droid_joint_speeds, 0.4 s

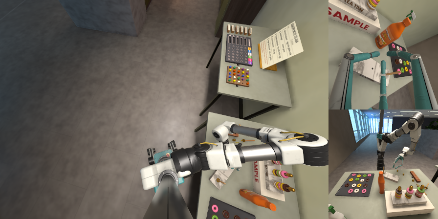R joints 31 123 -82 139 -97 95 79, -110 -475 168, -86 -21 -46, -38 87 31, 23, tips 0 -18 199, 15 9 199, -16 9 200. Torso joints 264. Base. Camera 126 -27 1039, 35 -10 -93, -29 -96 -1

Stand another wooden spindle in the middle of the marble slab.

[0.34, 0.47, -0.17, -0.47, 0.12, -0.59, -1.41, 0.87, 0.000, 0.000, 0.000, 0.000, 0.000, 0.000, 0.000, 0.000, 0.000, -0.002, 0.000, 0.000, 0.000]
